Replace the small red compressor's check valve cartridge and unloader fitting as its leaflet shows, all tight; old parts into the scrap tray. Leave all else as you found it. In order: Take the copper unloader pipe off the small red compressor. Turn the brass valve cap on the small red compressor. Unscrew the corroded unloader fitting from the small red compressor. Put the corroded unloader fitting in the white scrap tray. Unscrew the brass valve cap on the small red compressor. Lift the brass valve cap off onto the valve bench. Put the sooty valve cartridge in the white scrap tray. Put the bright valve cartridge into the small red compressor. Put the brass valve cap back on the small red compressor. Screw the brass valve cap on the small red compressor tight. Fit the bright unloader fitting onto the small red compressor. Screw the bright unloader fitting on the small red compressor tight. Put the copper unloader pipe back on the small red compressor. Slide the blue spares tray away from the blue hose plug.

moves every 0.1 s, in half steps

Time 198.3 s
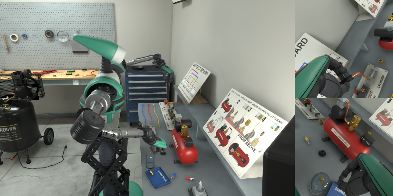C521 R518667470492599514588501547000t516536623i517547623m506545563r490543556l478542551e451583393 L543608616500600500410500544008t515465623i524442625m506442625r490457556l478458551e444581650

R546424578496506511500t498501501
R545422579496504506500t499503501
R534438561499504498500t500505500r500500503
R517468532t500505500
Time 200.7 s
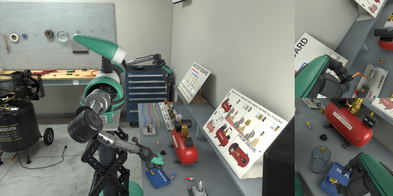C521 R512685455491598515587500549014t515526624i515567625m506543574r490540566l479539560e448582393 L543608616500600500410500544008t515465623i524442625m506442625r490457556l478458551e444581650

Lt502488496
hold
hold
R500498500
hold
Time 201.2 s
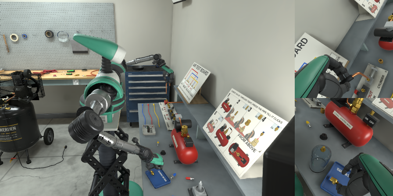C521 R512685455491599515587500549014t515526624i515567625m506543574r490540566l479539560e448582393 L543608616500600500410500544008t516465623i524442625m506442625r490457556l478458551e444581650

hold
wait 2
R499504503503500501500t500501500i500499500
R498510505505502502500t501505499i501494499m500500499r500500499l500500499
R495520509506502504500t500501500i500499500m499500500r499500500l501500500
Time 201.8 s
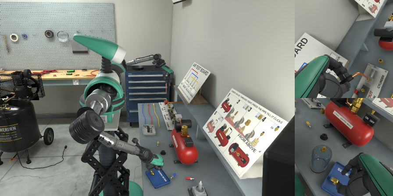C521 R512686455491598517588500548010t515529624i515564625m506543574r490540566l479539559e449583393 L543608616500600500410500544008t516465623i524442625m506442625r490457556l478458551e444581650

R495526513509500505500t500504499i500496499r500500499l500500499
R495528513506500504500t500499501i500502501m500500501r500500501l500500501
R496526511505502502500
R496524506
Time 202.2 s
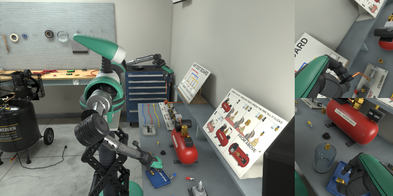C521 R511692458488597521588500548011t515528624i516566626m506543574r490540567l479539560e453586393 L543608616500600500410500544008t516465623i524442625m506442625r490457556l478458551e444581650

R496522506
R497518503r500500499
R497512503
R500506500
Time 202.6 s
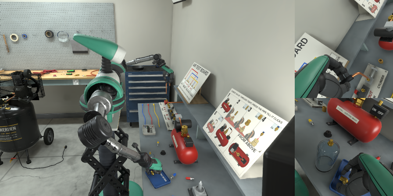C521 R510695459489597522588500548012t515528625i516566626m506543574r490540566l479539560e456588394 L543608616500600500410500544008t516465623i524442625m506442625r490457556l478458551e444581650

R500502500500498500500
hold
Rt500504500i500495500
Rt500506500i500493500
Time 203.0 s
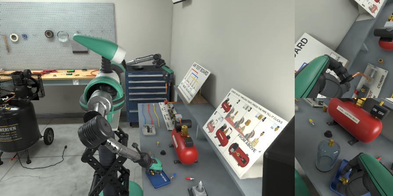C521 R510695459488597521588500548010t515528625i516564626m506543574r490540566l479539560e456588394 L543608616500600500410500544008t516465623i524442625m506442625r490457556l478458551e444581650

Ri500493500
Rt500507499i501492499
Rt500507499i501493499
hold
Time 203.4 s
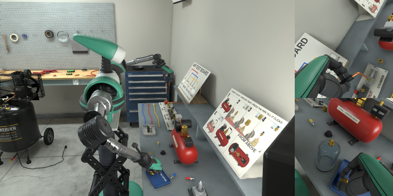C521 R510695459488597521588500548003t515532625i516557626m506543574r490540566l479539560e456588394 L543608616500600500410500544008t516465623i524442625m506442625r490457556l478458551e444581650

Rt500506498i501494498m500500499l500500499
Rt501511496i502489496m500500497r500500497l500500497
Rt501516494i502485494l501500497
Rt501516495i502486495m500500497r500500497
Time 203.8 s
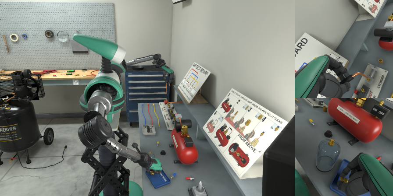C521 R510695459488597521588500548001t515533624i516556625m506543572r490540563l479539557e456588394 L543608616500600500410500544008t516465623i524442625m506442625r490457556l478458551e444581650

Rm500500497r500500497l501501497
Rm500500497
Rm500500497r500500497l500500498 Lt500488496
Rm500500497r500500497l500500498
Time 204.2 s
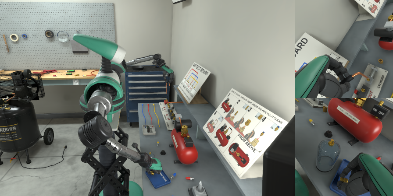C521 R510695459488597522588500548001t515533624i516555626m506544568r490540560l479540555e456588394 L543608616500600500410500544008t515465623i524442625m506442625r490457556l478458551e444581650

R501496497
R501490497m500500497r500501497l500501498
R502480499t501513496i502488495m500500497l500501498
R500470500t501508498i501492497
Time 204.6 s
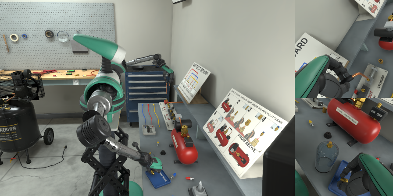C521 R511693459488597521588500548001t515534624i516556626m506544565r490541557l479541552e455587393 L543608616500600500410500544008t515465623i524442625m506442625r490457556l478458551e444581650

R498468501t501506499i501494498m500501499r499502499l500501499
R500472500r499502500l500501500
R500482500l500500501
R500492500t501508498m500500501r500500501
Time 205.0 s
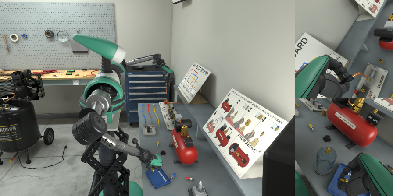C521 R510688458488597521588500548003t515533625i516556626m506545564r490543557l478541552e451584393 L543608616500600500410500544008t515465623i524442625m506442625r490457556l478458551e444581650

hold
hold
hold
R501488502
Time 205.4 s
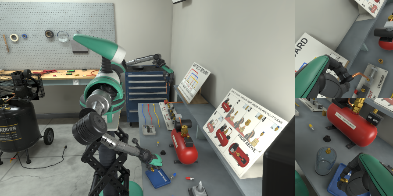C521 R510688459488597521587500548002t515533625i516556626m507544565r490542557l478541552e451584393 L543608616500600500410500544008t515465623i524442625m506442625r490457556l478458551e444581650

R503472503
R510450507500502500500e472486497
R514432511e467484500
R523414522497502499500
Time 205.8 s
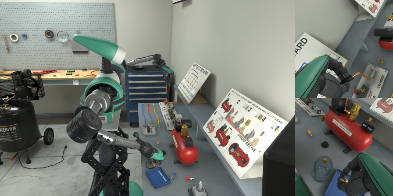C521 R512677460489597521588500548002t515533625i516556626m507544565r490542557l478541552e447582393 L543608616500600500410500544008t515465623i524442625m506442625r490457556l478458551e444581650

R532404532497504499500t502508497i501492497
R539410546497504499500
R542420558497504499500t502508498
R545432574497504499500t501507498i501493498
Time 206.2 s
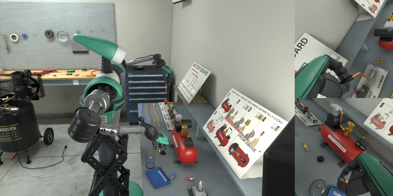C521 R520659470490598520589500545002t516533624i516556625m507545565r490542557l478541552e447581393 L543608616500600500410500544008t515465623i524442625m506442625r490457556l478458551e444581650

R547442584497504499500
R547446593497504499500
R548450595497506499500
R549452594e617520535
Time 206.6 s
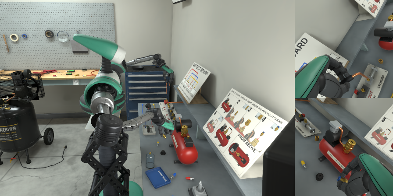C521 R531648491491598518591501542002t516533624i516556626m507545565r490542557l478541552e473588398 L543608616500600500410500544008t515465623i524442625m506442625r490457556l478458551e444581650

R555454587499504498500e613514545
R566458578497504497500e606508550
R576466566497506497500e599502558
R591470555
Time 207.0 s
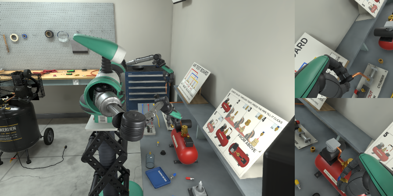C521 R544641504493598517592500539002t516533624i516556626m507545565r490542557l478541552e489589406 L543608616500600500410500544008t515465623i524442625m506442625r490457556l478458551e444581650

R600474547499504498500t500508498i501491497
R605474542499504498500t500510497i502490496m500500499l501500499
R606476540497506497500t500511497i502488496r500501499
R609474541t501513496i502487495m500500498l500501499
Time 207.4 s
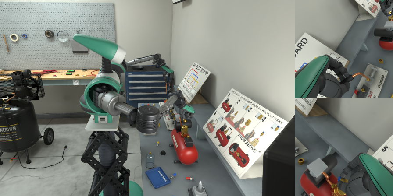C521 R565636513493599515593501536002t515533624i516556626m507545564r490543557l479541552e503588419 L543608616500600500410500544008t515465623i524442625m506442625r490457556l478458551e444581650

R609476541498504496500t501514496i502486495r500501499 Lt502488497
R607482542498506496500t502515495
R602490541498506496500
R592504542497504497500r500500499
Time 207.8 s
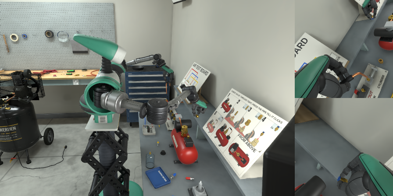C521 R586633522494599514594501533001t515534624i516556626m507545563r490543556l478542551e514587436 L543608616500600500410500544008t516465624i524442625m506442625r490457556l478458551e444581650

R579516539498504496500t502514496i503486494
R561526534
R544532524499502498500
R524528515
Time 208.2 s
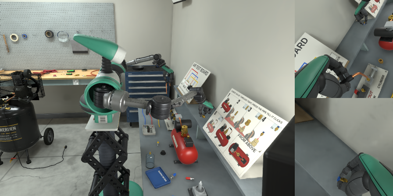C521 R597638529494599513595501532001t515534624i518555625m507545563r490543556l478542551e519589450 L543608616500600500410500544008t516465624i524442625m506442625r490457556l478458551e444581650

R511518506
R504508500t502513496i501489496m500501500
Rt502508498i500493498
R500502500501500497500t502507498i500495498m500500501r500500501
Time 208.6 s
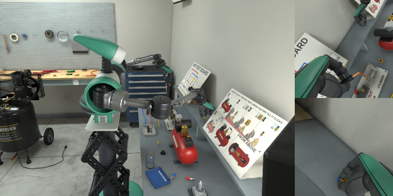C521 R598639529495599513595500532002t516534624i517556626m507545563r490543556l478542551e519590453 L543608616500600500410500544008t516465624i524442625m506442625r490457556l478458551e444581650

Ri500494498l501499501
R499500498m500499502r500499501
Rr500499501
R501502497
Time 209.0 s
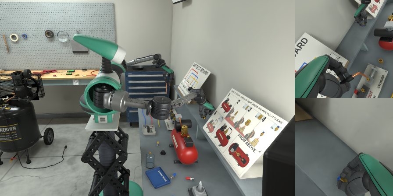C521 R598639529496599513595499532002t516534624i516557626m507544565r490542557l479541552e519590452 L543608616500600500410500544008t516465624i524442625m506442625r490457556l478458551e444581650

R501510497
R500518496
R500522496
R501518497
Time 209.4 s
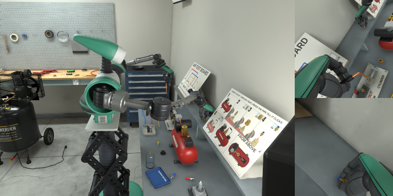C521 R598643528496599513595500532002t516534624i516557626m507544565r490542558l479541552e519592452 L543608616500600500410500544008t516465624i524442625m506442625r490457556l478458551e444581650

R500514500
R498508501t500503499i500496499
Rt500499500i500499500
Ri500501500
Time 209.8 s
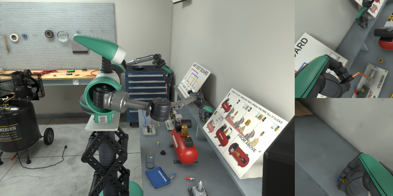C521 R598645529496599513595499532003t516532625i516557626m507544565r490542558l479541552e519593452 L543608616500600500410500544008t516465624i524442625m506442625r490457556l478458551e444581650

Rt500499500i500502500
Rt500498500i500503500
Rt500497500i500503500
Rt500492500i499509500m500499503r500499502l500499502
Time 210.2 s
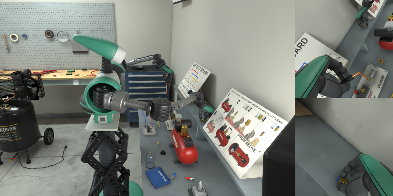C521 R598645529496599513595499532008t516530625i516560626m507544565r490542558l479541552e519593452 L543608616500600500410500544008t516465624i524442625m506442625r490457556l478458551e444581650

Rt499494500i499509500m500499505r500497503l500499504
Rt499497500m500500504r500499506l500499503
Rm500501504 Lt501487495
Rm500501503l500500502
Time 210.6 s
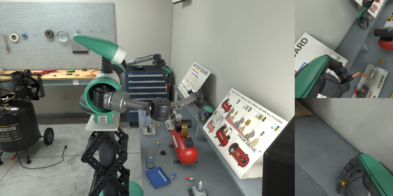C521 R598645529496599513595499532016t515525625i515569626m507544571r490540563l478540556e519593452 L543608616500600500410500544008t516465624i524442625m506442625r490457556l478458551e444581650

Rr500500502l500500503
R500498500496500500500m499500502r500500502l500500502
R499492503490500498500l500500502
R499486507479500492500m500500502
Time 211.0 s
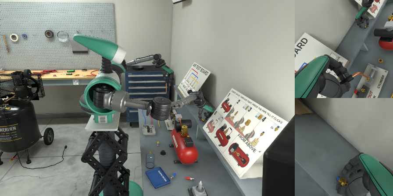C521 R598644528497600509595500532016t515525625i515569626m506544573r490541565l478540559e519592453 L543608616500600500410500544008t515465624i524442625m506442625r490457556l478458551e444581650

R497482512466498487500m500500501
R492484517456498485500l501499501
R491488519451498483500
R492492521448496482500
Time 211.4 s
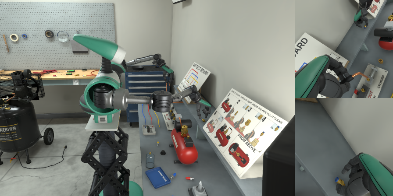C521 R597641531510596474594500533016t515525625i515569626m506544574r490540566l479539560e521585466 L543608616500600500410500544008t515465624i524442625m506442625r490457556l478458551e444581650

R493496519451496483500
R494498516458498486500
R496498511469498490500
R496498506481498493500
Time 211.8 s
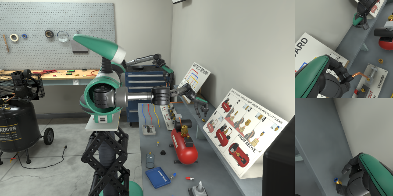C521 R597640533517587454594500535016t515525625i515569626m506544574r490540566l479539560e520583475 L543608616500600500410500544008t515465624i524442625m506442625r490457556l478458551e444581650

hold
hold
R500500500
hold
hold
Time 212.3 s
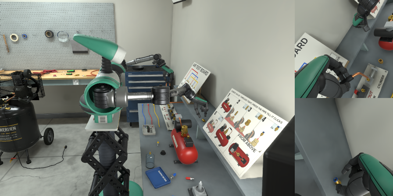C521 R597640533518587453594500535016t515525625i515569626m506544574r490540566l479539560e520583476 L543608616500600500410500544008t515465624i524442625m506442625r490457556l478458551e444581650

R501504497500504500500
R502508495500508500500
R503514492500510500500
R502518490500508500500
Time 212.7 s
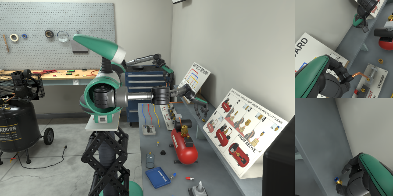C521 R597642532516587452595500531016t515525625i515569626m506544574r490540566l479539560e520584477 L543608616500600500410500544008t515465624i524442625m506442625r490457556l478458551e444581650

R502520490
R504518489
R502514490
R501510493
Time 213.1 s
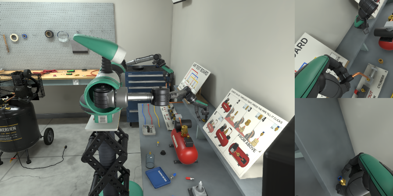C521 R598645530515586452596500529016t515525625i515569626m506544574r490540566l479539560e520586477 L543608616500600500410500544008t515465624i524442625m506442625r490457556l478458551e444581650

hold
Ri500499499
Rt500503500i500495500
Rt500505500i500494500
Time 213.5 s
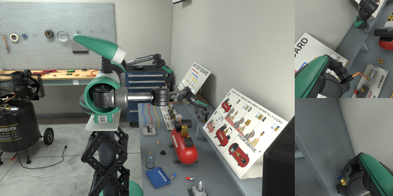C521 R598645530515586452596499529014t514527625i515568626m506544574r490540566l479539560e520586477 L543608616500600500410500544008t515465624i524442625m506442625r490457556l478458551e444581650

Rt500506500
Rt501505500i501492500
Rt500505500i501492500
Rt500505500i501491499
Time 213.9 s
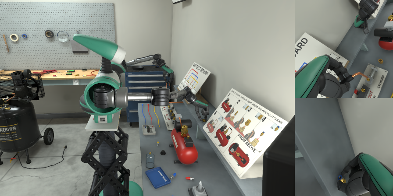C521 R598645530516586452596499529006t515533625i515563627m506544574r490540566l479539560e520586477 L543608616500600500410500544008t515465624i524442625m506442625r490457556l478458551e444581650

Rt500505500i502489499
Rt500505500i501490499
Rt500503499i501493498
Rt501508497i502489496m500500499r500500499l500500498
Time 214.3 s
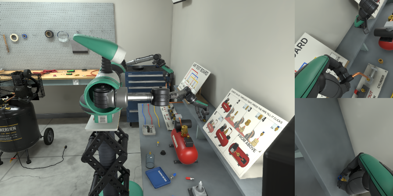C521 R598645530515586452596499529002t514534625i516558627m506544574r490540566l479539560e520586477 L543608616500600500410500544008t515465624i524442625m506442625r490457556l478458551e444581650

Rt502514494i503485493m500500497r500500497
Rt503518494i503486494l501500497
Rt503521494i503483494m500500497r500500497
Rt503518495i503481494m500500497r500500497l501501497
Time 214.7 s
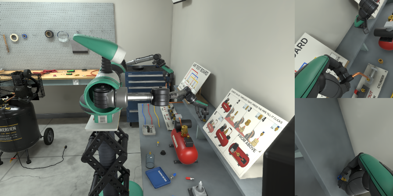C521 R598645530515586452596499529000t514536624i516558627m506544570r490540562l479539557e520586477 L543608616500600500410500544008t515465624i524442625m506442625r490457556l478458551e444581650

Ri503481493m500500497
Ri503480493m500500497r500500497l500500498
Rm500500497l500500498
Ri503481493m500500497r499500497l500500498
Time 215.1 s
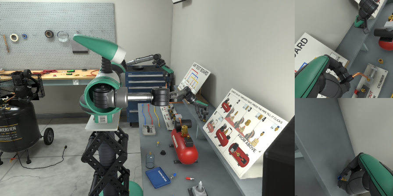C521 R598645530515586452596499529000t514536625i516558627m506544566r491540559l479540554e520586477 L543608616500600500410500544008t515465624i524442625m506442625r490457556l478458551e444581650

R499502498
R499496498m500500497r500501498l500501498
R499484498
R499472498t503515495i503484494m500501498
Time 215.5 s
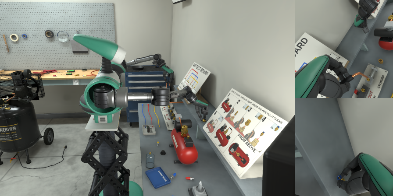C521 R598643529515587452596500529000t515536625i516557627m506545563r491541557l479541551e520584476 L543608616500600500410500544008t515465624i524442625m506442625r490457556l478458551e444581650

R500466500t502511497i502489497r499501499l500501499
R498470501t501509497i501491497m500500501r499502500l500501500
R498482501t501510497
R500492500i502489497l500500501
